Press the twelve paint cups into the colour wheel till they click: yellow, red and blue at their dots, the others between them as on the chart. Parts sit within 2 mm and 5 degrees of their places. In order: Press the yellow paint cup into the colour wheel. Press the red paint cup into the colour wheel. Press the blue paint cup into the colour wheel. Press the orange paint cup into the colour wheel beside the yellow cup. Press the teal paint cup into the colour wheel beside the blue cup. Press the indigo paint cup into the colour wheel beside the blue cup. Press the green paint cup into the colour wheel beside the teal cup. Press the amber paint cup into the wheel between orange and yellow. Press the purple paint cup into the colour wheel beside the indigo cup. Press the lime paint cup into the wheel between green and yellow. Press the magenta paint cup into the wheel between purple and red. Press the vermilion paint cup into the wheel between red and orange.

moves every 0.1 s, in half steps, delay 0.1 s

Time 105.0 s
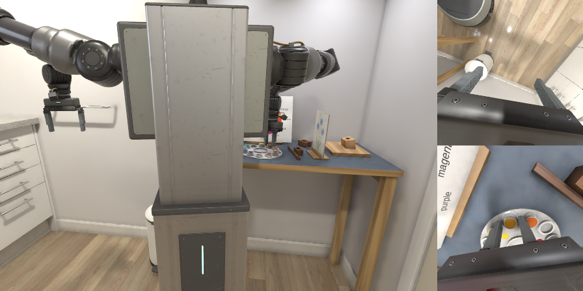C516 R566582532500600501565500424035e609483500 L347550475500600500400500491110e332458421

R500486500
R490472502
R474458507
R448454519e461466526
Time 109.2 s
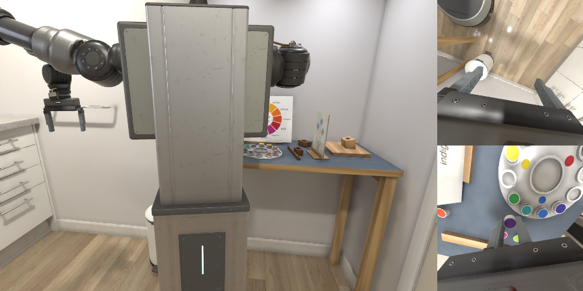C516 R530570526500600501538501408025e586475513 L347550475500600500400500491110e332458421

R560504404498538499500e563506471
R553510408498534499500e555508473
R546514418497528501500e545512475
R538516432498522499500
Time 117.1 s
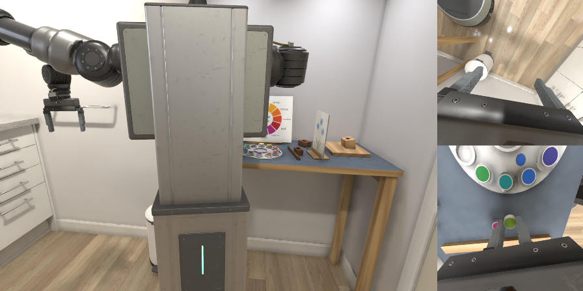C516 R518573525500600500505500400025e572479517 L347550475500600500400500491110e332458421

R600480542498492499500e580476472
R598496541500492500500e574486471
R590506535500494500500
R574514527500496500500
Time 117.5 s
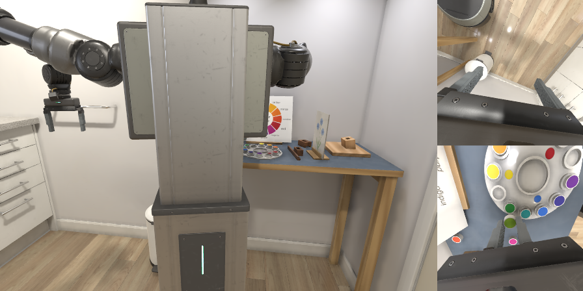C516 R537571534500600499511499401025e587476512 L347550475500600500400500491110e332458421

R557518519501496498500
R539520512
R522518506
R508514502
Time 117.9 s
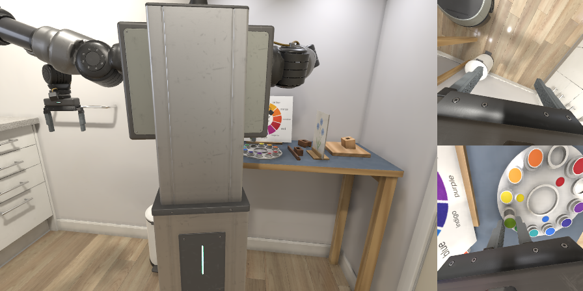C516 R546575537501600500513500401025e593478510 L347550475500600500400500491110e332458421

hold
hold
hold
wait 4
R500506500
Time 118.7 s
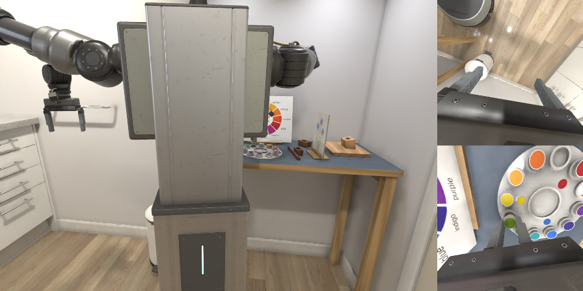C516 R546576537501600500513500401025e593479510 L347550475500600500400500491110e332458421

R500512500
R500514500
R502512501
R502512501
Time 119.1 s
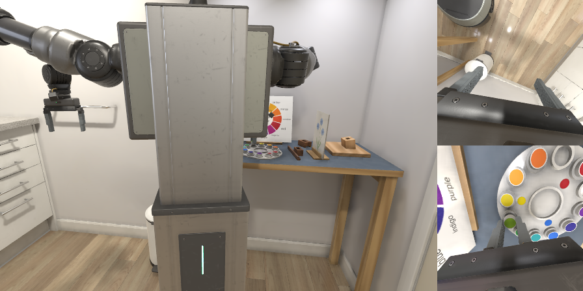C516 R546578537501600500513500401025e592481510 L347550475500600500400500491110e332458421

R500512500
R500516500
R500518500
R500520500
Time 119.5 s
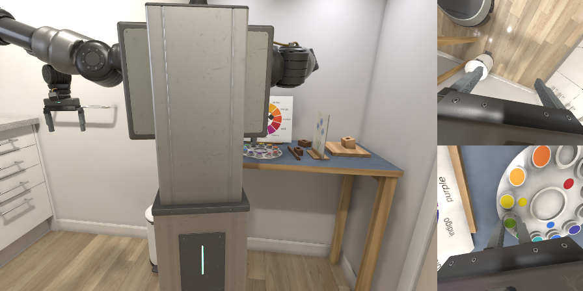C516 R546581537501600500513500401025e592482511 L347550475500600500400500491110e332458421

R500522500
hold
R500520500499498502500
R500510500
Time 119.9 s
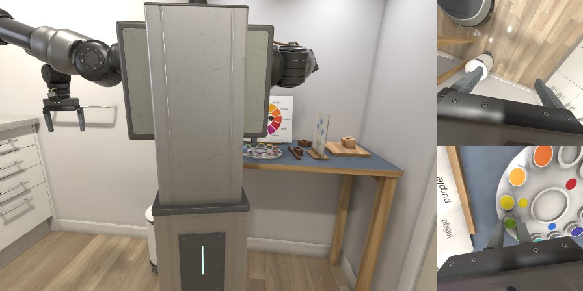C516 R546582537501600500513500401025e592483511 L347550475500600500400500491110e332458421

R500500500499500502500
R500498500
hold
hold
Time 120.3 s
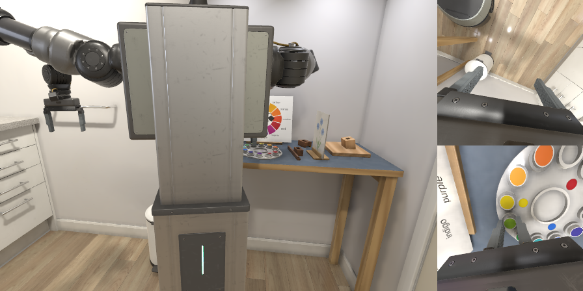C516 R546582537500600500513500401025e593483511 L347550475500600500400500491110e332458421

R500498500500500500513
hold
hold
hold
hold
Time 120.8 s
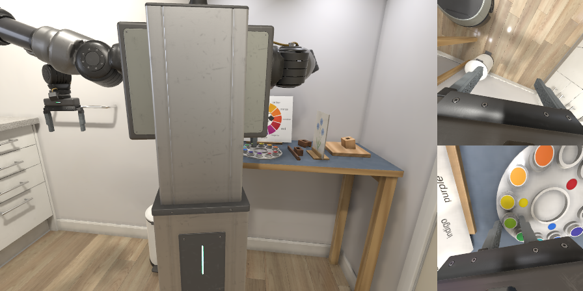C516 R546582537500600500513500401038e592483511 L347550475500600500400500491110e332458421

R500492500
R498482499
R485470499e490472502
R468464498e476470508
